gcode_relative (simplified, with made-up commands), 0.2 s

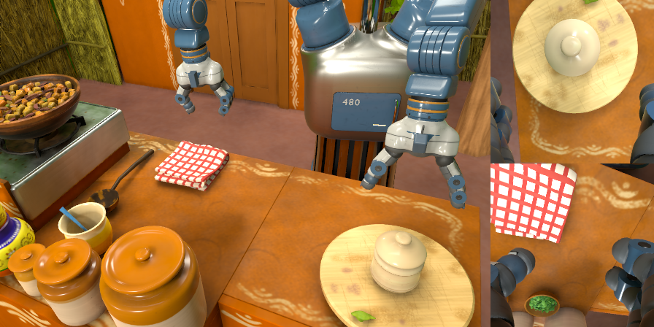R 408 -391 216, 0 7 -100, 0 100 7, 63, tips 0 -44 116, 15 42 117, -15 42 117. L 657 40 214, 34 -4 -94, -20 -98 -3, 115, tips 0 70 116, 15 -69 117, -15 -69 118. Camera 1185 -111 652, -77 -20 -60, -19 98 -7

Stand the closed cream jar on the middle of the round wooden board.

T1 G91 G1 X0.0 Y0.0 Z0.0 A0.0 B0.0 C0.0 S64.2
T2 G91 G1 X-14.4 Y2.3 Z9.9
